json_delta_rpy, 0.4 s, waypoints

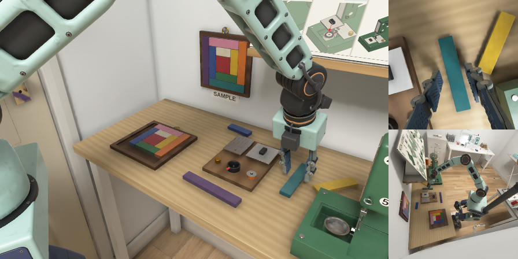R 654 -32 801, 27 13 -95, 43 -90 0, 42. Base. Camera 202 -432 1248, 35 79 -51, 91 -42 -3

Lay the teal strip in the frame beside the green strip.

{"arm": {"position": {"x": 1.1, "y": -0.1, "z": -8.2}, "rotation": {"roll": 0.0, "pitch": -0.1, "yaw": 0.0}}, "base": {"forward": 0.1, "left": -0.1, "turn_left": 0.0}}
